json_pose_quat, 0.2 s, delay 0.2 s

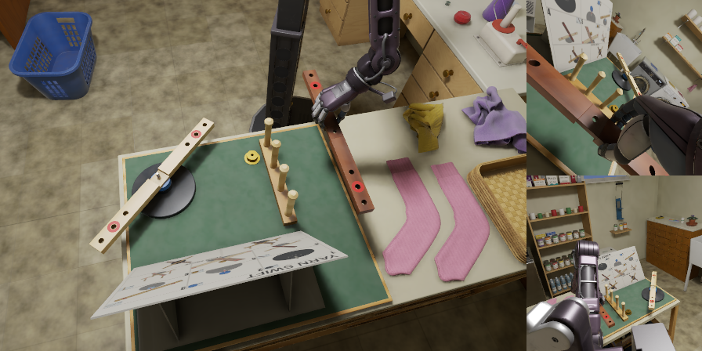R 62 -566 1006, 0 -1 -100, -89 -46 0, 30, tips 14 15 105, 18 58 106, 3 58 105, -11 58 102, -23 55 91. Base. Camera -26 -1155 1678, -6 51 -86, 98 19 4
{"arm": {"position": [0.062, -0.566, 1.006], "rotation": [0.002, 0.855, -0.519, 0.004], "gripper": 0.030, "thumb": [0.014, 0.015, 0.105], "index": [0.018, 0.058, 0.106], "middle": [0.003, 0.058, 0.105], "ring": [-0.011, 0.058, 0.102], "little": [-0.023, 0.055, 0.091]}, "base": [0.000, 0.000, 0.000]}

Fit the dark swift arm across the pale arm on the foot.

{"arm": {"position": [0.047, -0.531, 1.050], "rotation": [-0.002, 0.855, -0.519, 0.001], "gripper": 0.016, "thumb": [0.015, 0.044, 0.096], "index": [0.017, 0.043, 0.100], "middle": [0.003, 0.051, 0.103], "ring": [-0.010, 0.053, 0.101], "little": [-0.024, 0.054, 0.091]}}
